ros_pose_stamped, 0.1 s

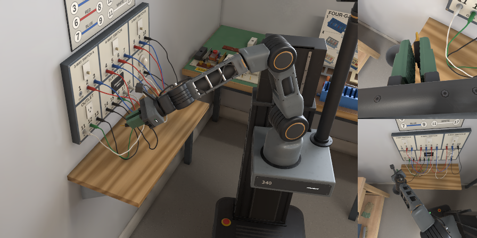R 264 -537 295, 20 -83 -52, -93 -32 15, 11. Base. Camera 1388 -236 1213, -78 -10 -62, -15 99 3
pose: {position: {x: 0.2636, y: -0.5370, z: 0.2949}, orientation: {x: 0.730, y: -0.474, z: 0.358, w: 0.337}}
gripper: {position: 0.0110}
base: {forward: 0.0000, left: 0.0000, turn_left: 0.000}

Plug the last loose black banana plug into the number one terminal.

pose: {position: {x: 0.2498, y: -0.5599, z: 0.3251}, orientation: {x: 0.686, y: -0.530, z: 0.346, w: 0.360}}
gripper: {position: 0.0000}
